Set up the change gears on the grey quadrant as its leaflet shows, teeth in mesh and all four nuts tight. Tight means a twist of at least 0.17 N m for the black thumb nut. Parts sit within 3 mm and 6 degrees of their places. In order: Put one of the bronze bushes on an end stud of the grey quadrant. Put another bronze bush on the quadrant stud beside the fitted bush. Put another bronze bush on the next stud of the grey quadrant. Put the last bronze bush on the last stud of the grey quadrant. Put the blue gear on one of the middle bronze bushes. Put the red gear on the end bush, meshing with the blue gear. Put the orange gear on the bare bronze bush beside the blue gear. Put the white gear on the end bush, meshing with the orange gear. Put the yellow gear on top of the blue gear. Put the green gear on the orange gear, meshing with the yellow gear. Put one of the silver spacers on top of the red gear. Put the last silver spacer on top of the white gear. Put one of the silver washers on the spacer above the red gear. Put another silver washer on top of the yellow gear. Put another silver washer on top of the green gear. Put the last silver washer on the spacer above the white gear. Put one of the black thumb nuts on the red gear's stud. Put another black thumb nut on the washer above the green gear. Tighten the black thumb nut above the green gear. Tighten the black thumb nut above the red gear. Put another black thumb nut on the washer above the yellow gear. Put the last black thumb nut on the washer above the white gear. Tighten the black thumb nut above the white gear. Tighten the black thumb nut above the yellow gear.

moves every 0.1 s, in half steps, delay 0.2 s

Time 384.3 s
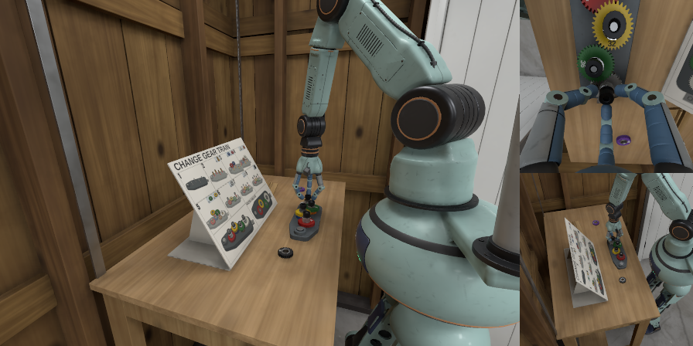C517 R541584459500600500417500556029t500478646i520511647m481511646e551440430

R500500500500388500500
R500500500500390500500
R500500500500390500500
R500500500502388499500
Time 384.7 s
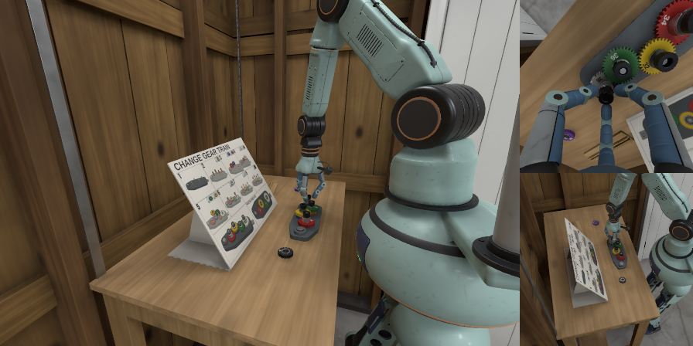C517 R541584459500600500403500477029t500478646i520511647m481511646e552440430

R500500500502390499500
R500500500500388500500
R500500500500390500500
R500500500500390500500
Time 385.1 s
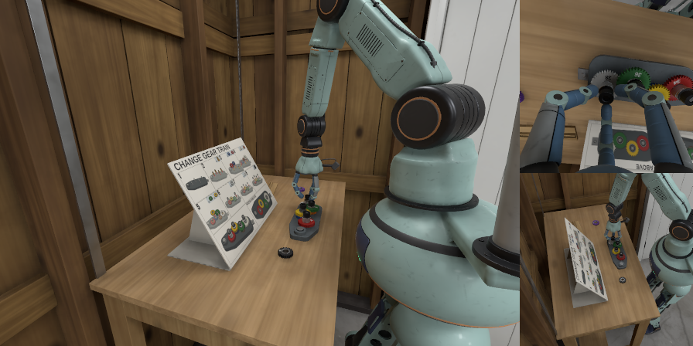C517 R541584459500600500452500412029t500478646i520511647m481511646e552440430

R500500500500418500500
R500500500500464500500
R500500500500490500500
hold
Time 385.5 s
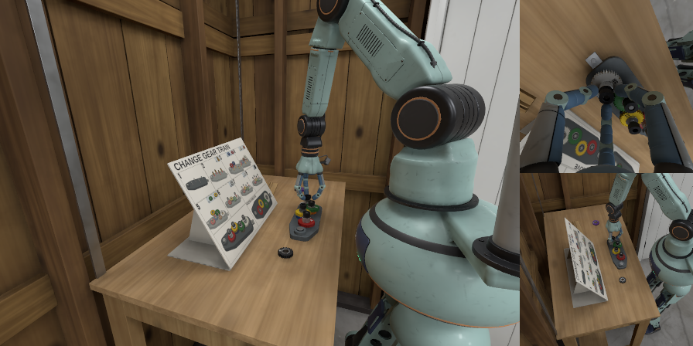C517 R541584459500600500506500400029t500478646i520511647m481511646e552440430

Rt500501500i498499499
Rt500504500i495497499m504498500
Ri495497500
Rt500504500m504498500
Rt500504500i499499500m504497500
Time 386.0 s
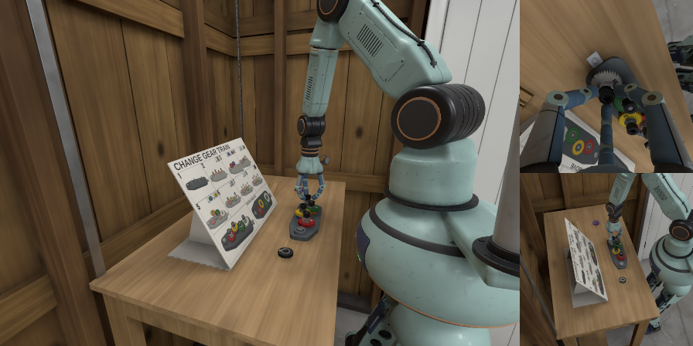C517 R541584459500600500508500400025t500480646i517510646m482511646e552440430

Rt500500501i501500500m504497500
Rt500501500i498498499m501499500
Rt500505497i492495496m506497496
Rt500508495i488493494m509495494
R500502500500528500500t500508496m509495495
R500500500500570500500i490494495
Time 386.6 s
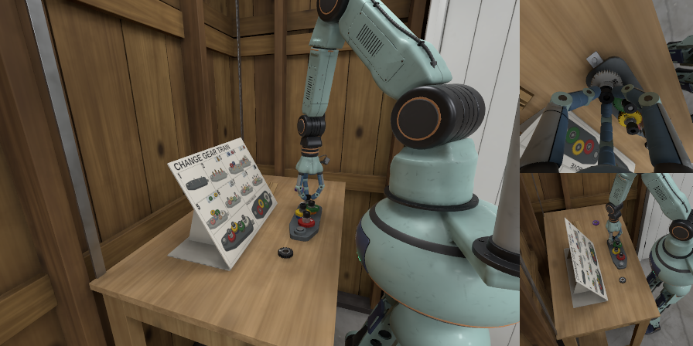C517 R541584459500600500508500400019t500482646i515509646m485508646e552440430

R500500500500596500500i489494495
R500500500500602500500t500508497i488495495m509494495
R500500500500604500500t500509496i487494494m510493494
R500500500500606500500t500510496i486493493m512492494
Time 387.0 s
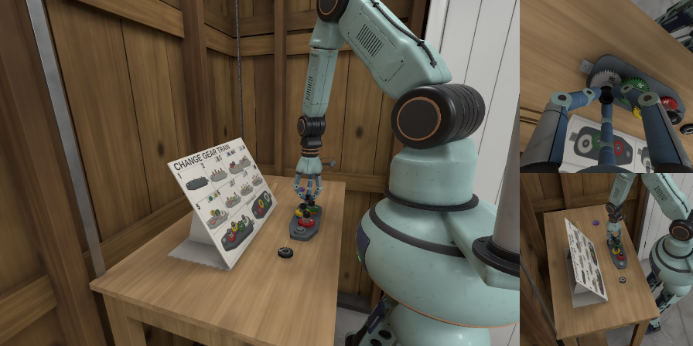C517 R541584459500600500448500414018t500483646i515508646m486509646e551440430

R500500500500604500500
R500500500500604500500
R500500500500604500500
R500500500500604500500
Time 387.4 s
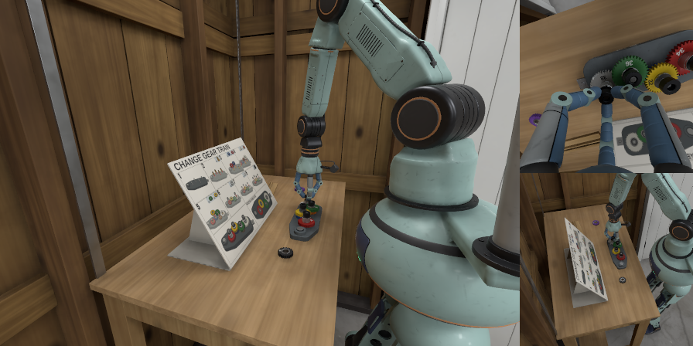C517 R541584459500600500403500476017t500483646i515508646m486509646e551440430

R500500500498606501500
R500500500498606501500
R500500500500604500500
R499500498500604500500
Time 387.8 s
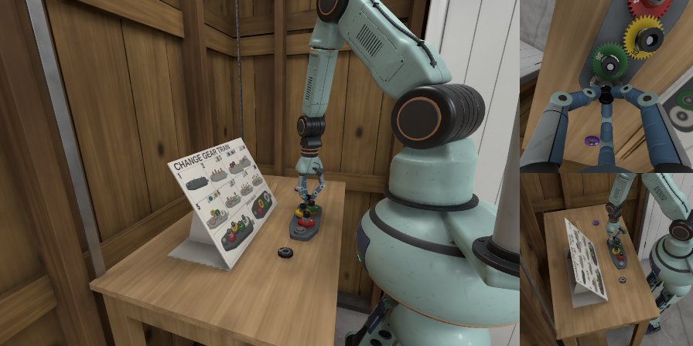C517 R541584459500600500414500551017t500483646i515508646m486509646e551440430

R499500498500606500500
R500500500500604500500
R500500500500604500500t500510495i486494493m512491493
R500500500500604500500
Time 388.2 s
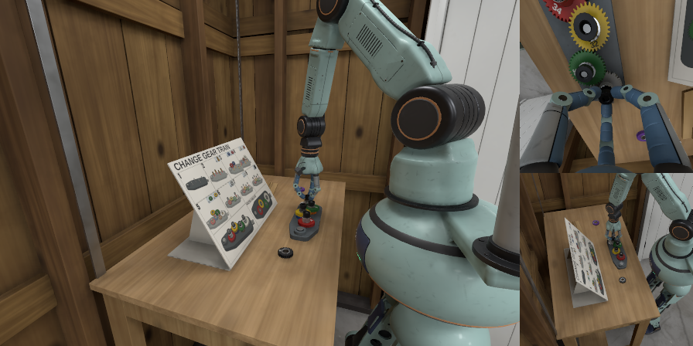C517 R541584459500600500466500594017t500483646i514508646m486509646e551440430

R499500498500604500500
R499500498500604500500
R500500500500604500500
R500500500500604500500
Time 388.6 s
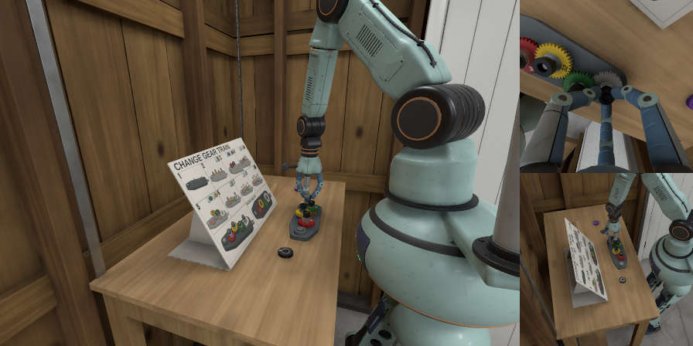C517 R541584459500600500550500586017t500483646i514509646m486508646e551440430

R500500500500604500500
R500500500500604500500
R499500498502604499500
R499500498502604499500
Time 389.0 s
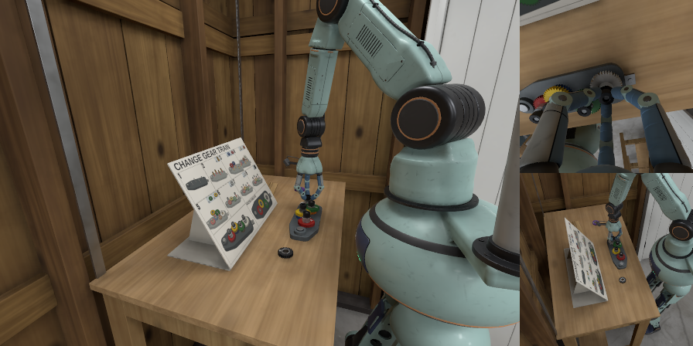C517 R541584459500600499597500526017t500483646i514509646m486508646e551440430

R500500500501606502500
R500500500501604502500
R500500500500604500500
R500500500500602500500
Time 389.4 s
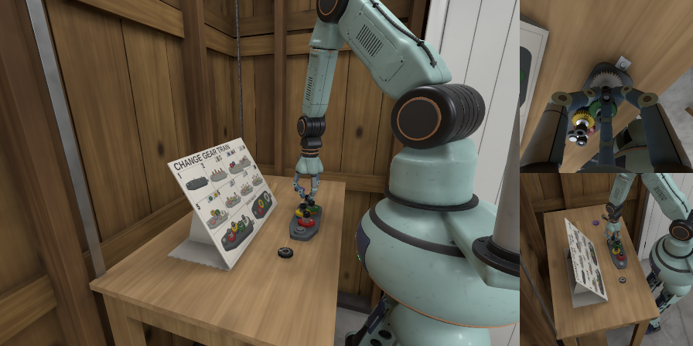C517 R541584459500600500591500458017t500483646i514509646m486508646e551440430

R500500500500576500500
R500500500500536500500
Rt500508497i489494495m511493494
Rt500506498i491495496m509495495
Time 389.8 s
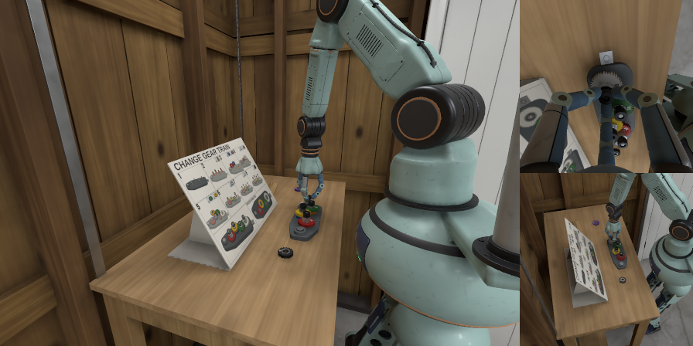C517 R541584459500600500548500413017t500483646i514509646m486508646e551440430

hold
Rt500503499i496498498m504497498
Rt500500499i499500500m499500500
Rt500498499i502501500m498501500
Rt500496500i503502500m497502500
Rt500497500
Rm498501500
Ri502501500m498501500
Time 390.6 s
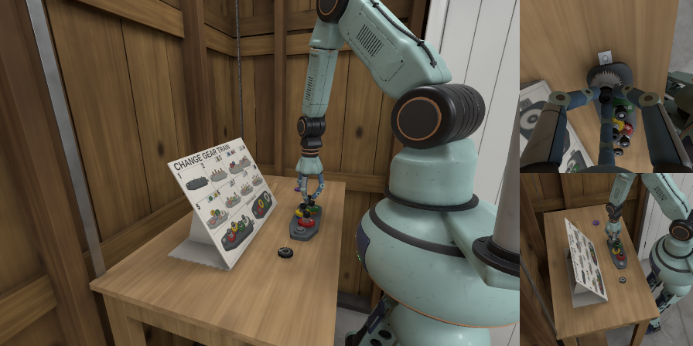C517 R541584459500600500548500412022t500481646i516509647m484510646e551440430

Rt500499500
R500500500500472500500
R500500500500430500500
R500500500500404500500
R500500500500396500500
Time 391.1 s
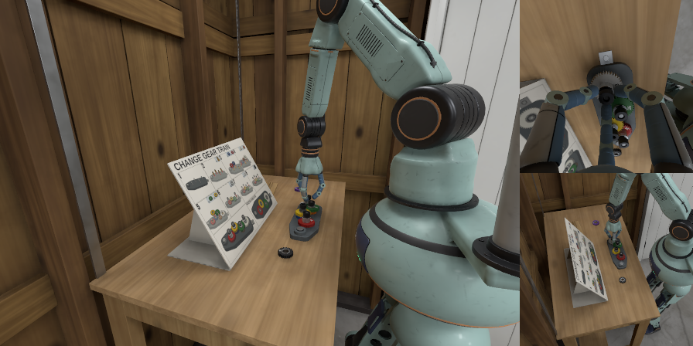C517 R541584459500600500561500421028t500478646i519511647m481511646e551440430

R500500500500396500500
R500500500500396500500
R500500500500396500500
R500500500500398500500
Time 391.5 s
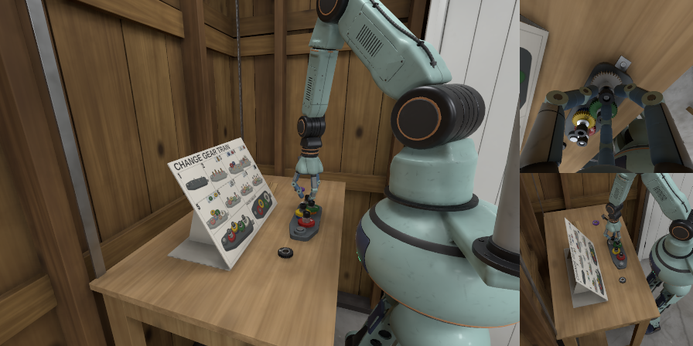C517 R541584459500600500599500486028t500478646i519511647m481511646e551440430

R500500500500398500500
R500500500500396500500
R500500500500396500500
R500500500500396500500
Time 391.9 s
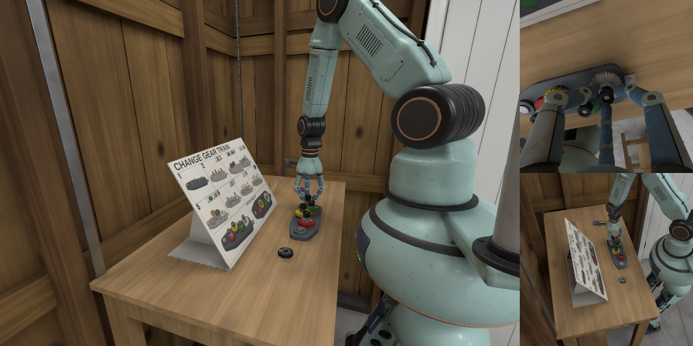C517 R541584459500600500581500559028t500478646i519511647m481511646e551440430

R500500500500396500500
R500500500500396500500
R501500502500394500500
R501500502500396500500
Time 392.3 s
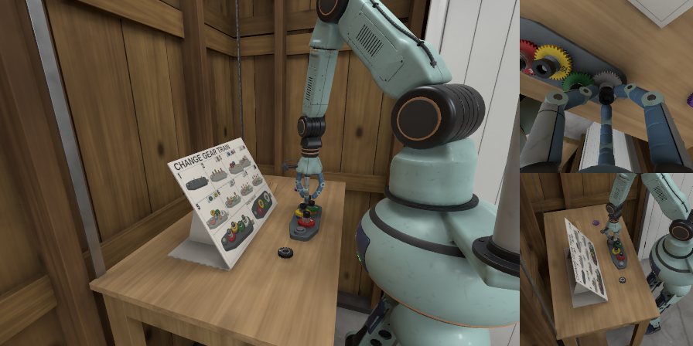C517 R541584459500600500526500597028t500478646i519511647m481511646e551440430

R500500500500396500500
R499500498502396499500
R500500500502396499500
R500500500499396498500
